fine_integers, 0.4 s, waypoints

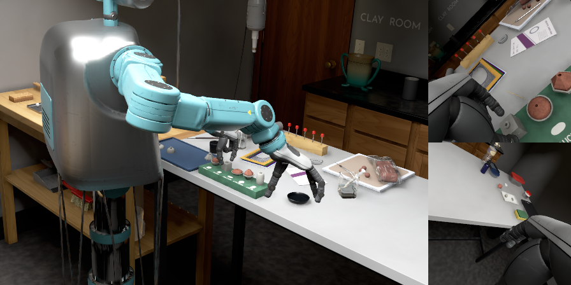R 323 -504 222, 0 1 -100, 91 -42 0, 96, tips 15 -12 123, 21 106 124, 4 106 125. L 435 92 65, 1 0 -100, -94 -34 -1, 20, tips 15 -22 125, 15 -71 126, 6 -43 74. Base. Camera -394 -1588 829, 39 85 -35, 91 -41 4
32329,-50377,22190,-26427,-16887,-58,9600,1503,-1201,12308,2121,10564,12425,405,10633,12533,43546,9198,6506,-25655,18059,-215,2032,1532,-2205,12460,1500,-7149,12556,603,-4325,7410,0,0,0

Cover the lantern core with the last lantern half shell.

32328,-50378,22190,-26427,-16887,-58,9600,1500,-1198,12309,2123,10560,12426,403,10630,12534,43617,9255,7663,-25653,18046,-200,2078,1551,-2259,12463,1476,-7125,12552,569,-4347,7380,12,12,0
